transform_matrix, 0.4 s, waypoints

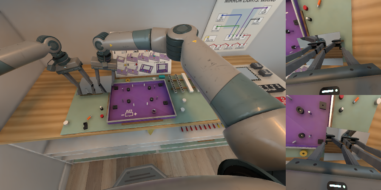R 668 141 76, 2 20 -98, 5 98 20, 71. L 674 272 77, -1 -20 -98, 4 98 -20, 72. Base. Camera 133 -9 575, 62 -10 -78, -15 -99 0
right matrix: -0.998 0.053 0.016 0.668 0.055 0.979 0.198 0.141 -0.005 0.199 -0.980 0.076; gripper: 0.071
left matrix: -0.999 0.044 -0.009 0.674 0.045 0.979 -0.198 0.272 0.000 -0.199 -0.980 0.077; gripper: 0.072
base: 0.000 0.000 0.000

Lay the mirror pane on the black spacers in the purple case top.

right matrix: -0.999 0.053 0.012 0.643 0.054 0.977 0.207 0.067 -0.001 0.208 -0.978 0.078; gripper: 0.070
left matrix: -0.999 0.047 -0.012 0.649 0.048 0.977 -0.210 0.192 0.001 -0.210 -0.978 0.078; gripper: 0.071
